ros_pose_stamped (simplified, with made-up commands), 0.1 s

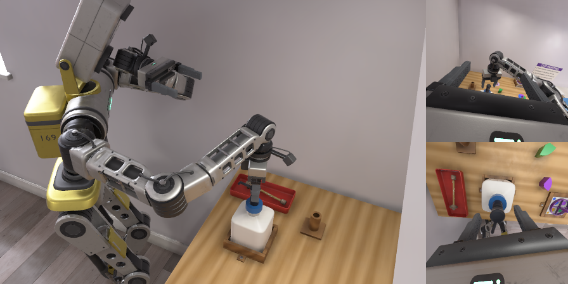R 523 -274 234, 1 0 -100, -26 -97 0, 71. L 343 -126 502, 79 -60 -7, -60 -80 3, 110. Base. Camera 305 -1057 1020, 9 79 -61, 99 -12 0
right_pose: {position: {x: 0.5225, y: -0.2737, z: 0.2336}, orientation: {x: -0.991, y: 0.131, z: -0.004, w: 0.001}}
right_gripper: {position: 0.0714}
left_pose: {position: {x: 0.3426, y: -0.1260, z: 0.5017}, orientation: {x: 0.697, y: -0.222, z: 0.643, w: 0.228}}
left_gripper: {position: 0.1100}
base: {forward: 0.0000, left: 0.0000, turn_left: 0.000}

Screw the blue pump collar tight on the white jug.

right_pose: {position: {x: 0.5107, y: -0.2735, z: 0.2668}, orientation: {x: -0.992, y: 0.119, z: -0.049, w: -0.004}}
right_gripper: {position: 0.0744}
left_pose: {position: {x: 0.3424, y: -0.1260, z: 0.5017}, orientation: {x: 0.697, y: -0.222, z: 0.642, w: 0.228}}
base: {forward: -0.0002, left: 0.0000, turn_left: 0.000}
